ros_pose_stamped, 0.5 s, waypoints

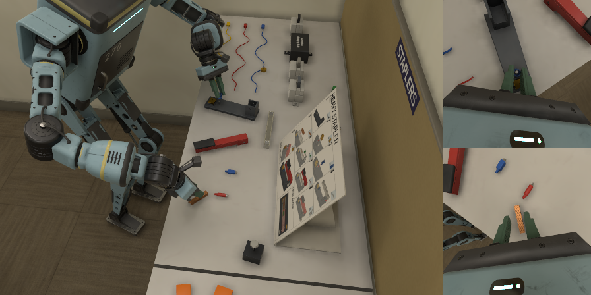R 581 -334 50, 23 51 -83, 89 -45 -2, 28. L 447 108 63, 42 -20 -88, -44 -90 0, 14. Base. Camera 1010 -1040 1087, -30 63 -72, 90 44 0
right_pose: {position: {x: 0.5813, y: -0.3337, z: 0.0499}, orientation: {x: -0.817, y: -0.498, z: -0.242, w: 0.162}}
right_gripper: {position: 0.0283}
left_pose: {position: {x: 0.4468, y: 0.1075, z: 0.0633}, orientation: {x: 0.945, y: -0.218, z: 0.237, w: 0.052}}
left_gripper: {position: 0.0141}
base: {forward: 0.0000, left: 0.0000, turn_left: 0.000}

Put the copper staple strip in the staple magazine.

right_pose: {position: {x: 0.5823, y: -0.3342, z: 0.0463}, orientation: {x: -0.809, y: -0.505, z: -0.253, w: 0.161}}
left_pose: {position: {x: 0.4473, y: 0.1080, z: 0.0639}, orientation: {x: 0.945, y: -0.219, z: 0.237, w: 0.051}}
left_gripper: {position: 0.0105}
base: {forward: 0.0001, left: -0.0001, turn_left: 0.000}
